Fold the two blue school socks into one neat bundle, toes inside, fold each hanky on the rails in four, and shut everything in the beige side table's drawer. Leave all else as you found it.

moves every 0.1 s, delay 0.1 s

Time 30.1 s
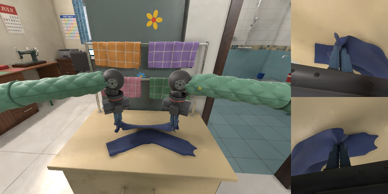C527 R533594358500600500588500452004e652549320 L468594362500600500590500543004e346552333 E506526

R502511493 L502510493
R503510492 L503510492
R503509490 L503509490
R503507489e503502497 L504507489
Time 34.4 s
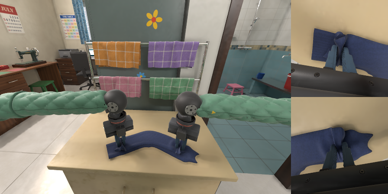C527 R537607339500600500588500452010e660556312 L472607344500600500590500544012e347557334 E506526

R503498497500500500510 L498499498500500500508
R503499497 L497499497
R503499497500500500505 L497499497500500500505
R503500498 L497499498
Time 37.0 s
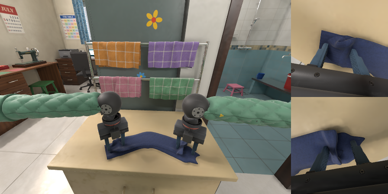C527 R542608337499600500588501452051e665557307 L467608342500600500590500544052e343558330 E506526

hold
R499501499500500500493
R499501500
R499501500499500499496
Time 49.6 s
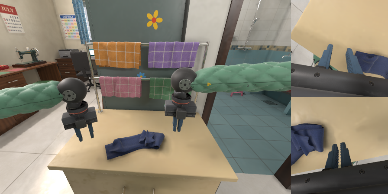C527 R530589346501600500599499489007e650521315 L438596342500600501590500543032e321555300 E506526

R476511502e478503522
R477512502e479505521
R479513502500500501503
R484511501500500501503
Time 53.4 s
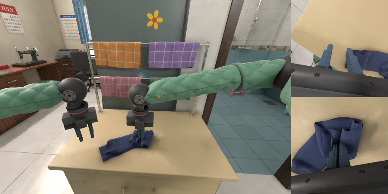C527 R495604351501600500599499489003e617524339 L438596342500600501590500543032e321555300 E506526

hold
R500499499
hold
hold
R499496499
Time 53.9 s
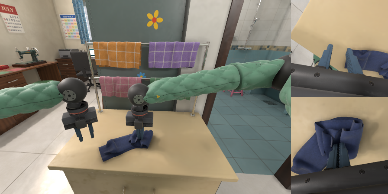C527 R494604351501600500599499489003e617524339 L438596342500600501590500543032e321555300 E506526

R497494499
R494493499
R492494499
R488496499
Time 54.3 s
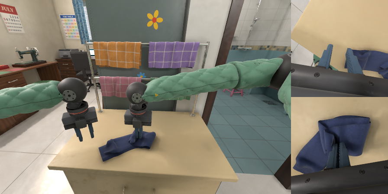C527 R492602351501600500599499489003e615523340 L438596342500600501590500543032e321555300 E506526

R486498500
R485498500
R485498500e483501507
R484499499e482500507
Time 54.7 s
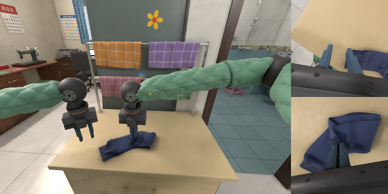C527 R485601351501600500599499489003e609523342 L438596342500600501590500543032e321555300 E506526

R484499499e482503508
R486498499e485503507
R490497500e489503505
R495493500e494500502
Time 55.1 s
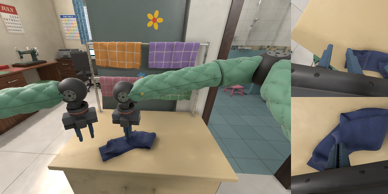C527 R480601351501600500599499489003e603522344 L438596342500600501590500543032e321555300 E506526

R497489499
R498484499
R499483499
R500485499
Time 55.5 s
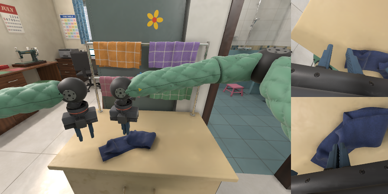C527 R478596351501600500599499489003e602519344 L438595342500600501590500543032e321555300 E506526

R500488499
hold
hold
R501499499
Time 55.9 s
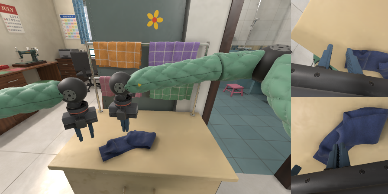C527 R478593351500600500599500489003e602518343 L438596342500600501590500543032e321555300 E506526

hold
R502498499500500500504
R507497498
R513495497500500501506 L502498499500500500503
R522493496 L503498498500499501500
R531491495500500500505e527499489 L505499498
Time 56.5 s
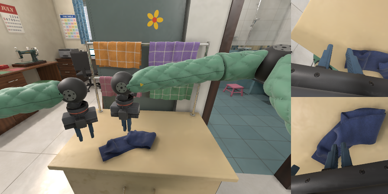C527 R482592351500600500599500489008e608518341 L439595342500600500590500543035e322555301 E506526

R538490494e533497485 L506499497500499500500
R541489493500500500505e537500483 L507499497500499500503
R544490493e539504481 L509499496500499500500
R544491492500500500504e540504479 L511500496500498500500
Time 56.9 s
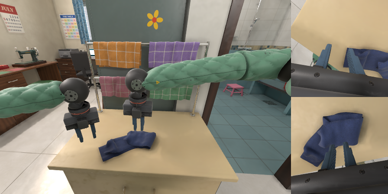C527 R497589349500600500599500489018e624517333 L441596341499600500589500545038e323555303 E506526

R544493492e538506478 L512501496
R544493492e538506476 L513501496500498500500
R544494491e537508475 L517501494500498500500
R544495490500500499505e537507473 L520502493500497500500
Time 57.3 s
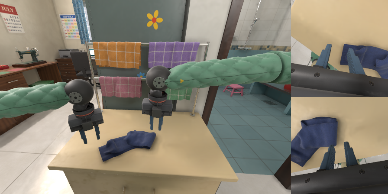C527 R515586346500600500599500489022e641518322 L446597340500600500588500548038e326554309 E506526

R544496490e536508472 L521503494
R544496489499500500503e536511470 L520504494500498500500
R544496489e535511468 L518504494500497500500
R544497489500500500504e535512466 L514505495
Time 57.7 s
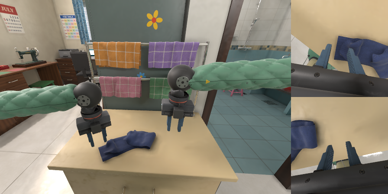C527 R533585341500600500599500489030e657522308 L454599337499600500586500550038e331554317 E506526

R544498489e534513464 L510506496
R544499489500500499504e532515464 L506508497
R539499490e528514467 L504508498
R534498491e523511470 L503507498
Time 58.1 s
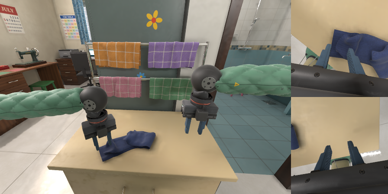C527 R551584337500600500599500489038e670527292 L457602337499600500586500552038e333555320 E506526

R526499493 L502506498
R518499495 L501504499
R508499497500500500500
hold
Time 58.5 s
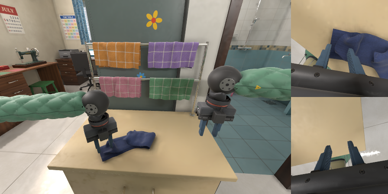C527 R561585335500600500599500489038e676530284 L457605336499600500586501552038e333557320 E506526

L500499499
hold
hold
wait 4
L500501499501499499500
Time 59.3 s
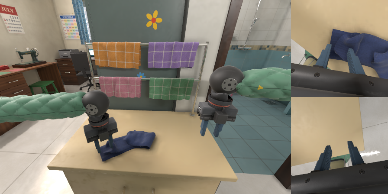C527 R561585335500600500599500489038e676529284 L458605336499600500586500552038e334557320 E506526

L501503500501499498500
L501504500501500497500
L501504500502501498500
hold
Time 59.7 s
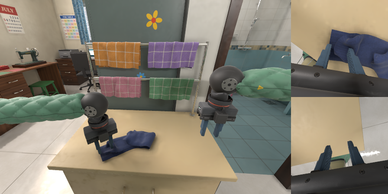C527 R561585335500600500599500489038e676529284 L458607337503600502586497552038e332558319 E506526

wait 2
L500499499
L500500499
L500501499
L500502499
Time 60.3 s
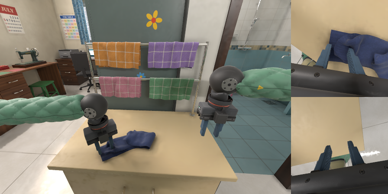C527 R561585335500600500599500489038e676529284 L458607337503600502586496552038e332558319 E506526

L500502499
L500501499
L500501500
L500501500
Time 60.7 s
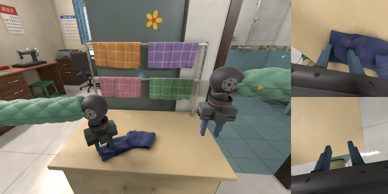C527 R561585335500600500599500489038e676529284 L458608337503600502586496552038e332559319 E506526

L500501499
hold
L501500499500499500496
L501501500
L501501500500500500492
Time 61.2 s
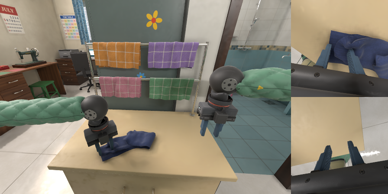C527 R561585335500600500599500489038e676530284 L458608337503600503585496552035e332559319 E506526

L501501500
L502501500500500500495
hold
L502501500500500500497
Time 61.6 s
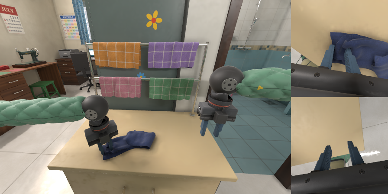C527 R561585335500600500599500489038e676530284 L459609337503600503585496552025e333559320 E506526

L502501500
L502501500500500500496
L502501500
L502501500500501500496
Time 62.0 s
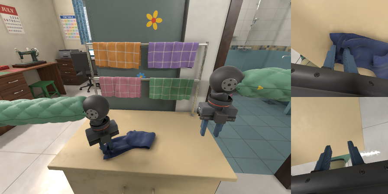C527 R561585335500600500599500489038e676530284 L459609338503600503585496552018e333559320 E506526

L502501500
L502501500500500500496
hold
L502501500500500500497
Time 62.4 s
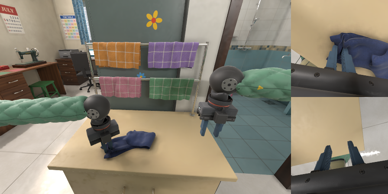C527 R561585335500600500599500489038e676529284 L460609338503600503585496552011e334559321 E506526

hold
L502501500500500500497
L502501500
L502501500
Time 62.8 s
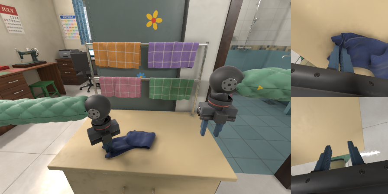C527 R561585335500600500599500489038e676529284 L461609338503600503585496552006e335559322 E506526

L502501500
hold
L501501500500500500490
hold
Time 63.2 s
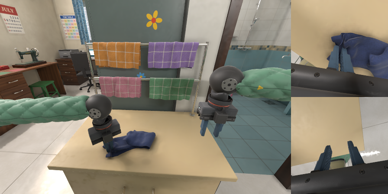C527 R561585335500600500599500489038e676529284 L461609339503600503585496552005e335559322 E506526

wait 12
L500500499
L500499499499500501500
L501496500
L502492500499501501500
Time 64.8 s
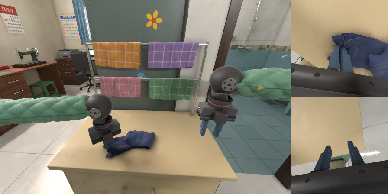C527 R561585335500600500599500489038e676529284 L461608339502600502585497552005e336559323 E506526

L503488501499501502500
L504487501498501502500
L505486502498501503500
L506487502498501503500
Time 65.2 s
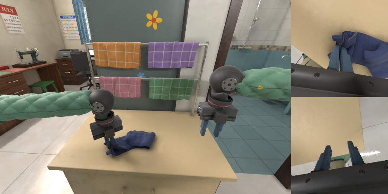C527 R561585335500600500599500489038e676529284 L463603340500600500586501551005e339556326 E506526

L507487503498500504500
L507487504497500504500
L508487504497501504500
L509489504498501504500
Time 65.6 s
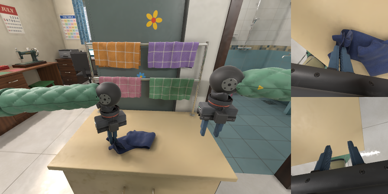C527 R561585335500600500599500489038e676529284 L466598341494600496586507550005e344553332 E506526

R499498499 L509489505498501504500
L509490505498501505500
L510491505497501505500
R500499499 L510492504497501506500
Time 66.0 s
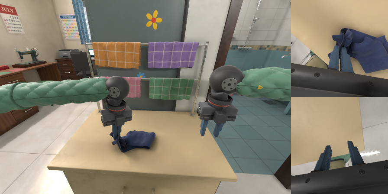C527 R561584335500600500599500489038e676529284 L470594344488599493586514549005e352550338 E506526

L510492505497502506500e521493517
L510493504497502505500e519487514
L509494504498501504500e517485511
L507495503498501504500e514485509
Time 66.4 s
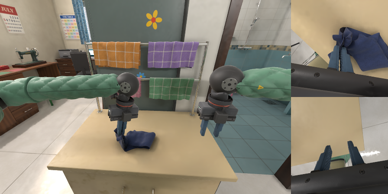C527 R561585335500600500599500489038e676529283 L474592346480597489586523546005e360545344 E506526

L504496502e509488505
Le504494502
hold
hold
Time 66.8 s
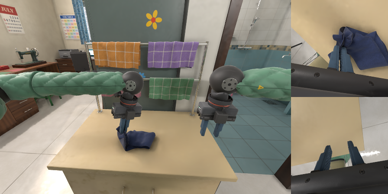C527 R561584335500600500599500489038e676529284 L475591346478597488586525545005e362541345 E506526

hold
hold
hold
L499500499
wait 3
L501499500499500501500e505497503
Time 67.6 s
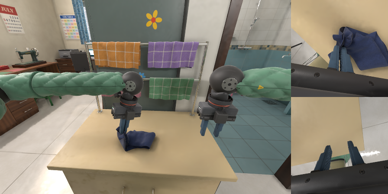C527 R561584335500600500599500489038e676529283 L475592346478597488586525545005e362541345 E506526

L503499502499500502500e508490504
L505500503498500504500e514487507
L507500504498500505500e517487509
L509501504498500505500e521489511
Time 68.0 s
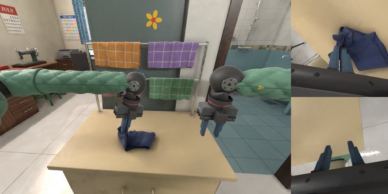C527 R561584335500600500599500489038e676529284 L477592348473595486584530545005e367535347 E506526

L509501505497500505500e522489511
L509503504497500506500e523487511
L509503504497500506500e523486510
L509503504497500506500e524488510
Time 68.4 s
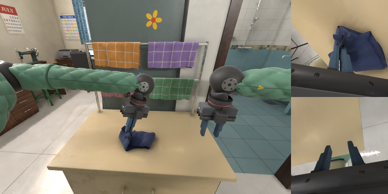C527 R561585335500600500599500489038e675529283 L481594350466592481581539543005e375529350 E506526

L508503504497501506500e524490510
L508504504497501506500e523488509
L507505503497501506500e526490509
L507505503497501506500e526492509
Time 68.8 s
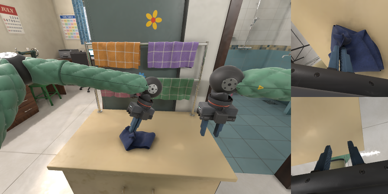C527 R561585334500600500599500489038e675529284 L485596352458588478578548540005e385523353 E506526

L507506503497501506500e526491508
L507506503497500506500e526492508
L506506502497500505500e525493507
L504504502498500504500e521492505
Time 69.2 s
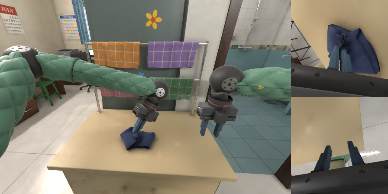C527 R561584334500600500599500489038e675529283 L488599353450583474574556538005e394519356 E506526

L502503501499501503500e517491503
Le511496502
L500499499
hold
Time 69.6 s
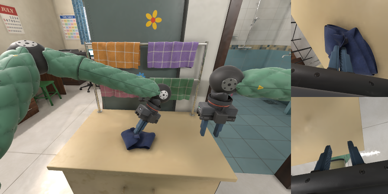C527 R560584334500600500599500489038e675529284 L489600354448581474573558536005e398515356 E506526

hold
L501499499500501500500e508499502
L504500499500502500500e512492501
L506500499500504500500e516489501
L506500499500504500500e516490501
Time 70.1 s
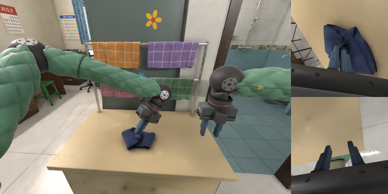C527 R561584334500600500599500489038e675529283 L490600354447581475573558535005e402512355 E506526

L505500499500504500500e514495502
L504500499500503500510
L503499499500502500507
L502498500500501500513
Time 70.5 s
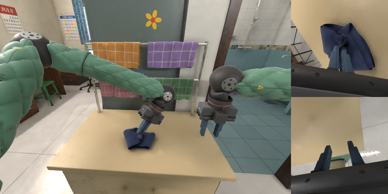C527 R560584334500600500599500489038e675529284 L492601354446581477575559531006e405509356 E506526

L502498500
L502498499
L503498499
L504499501
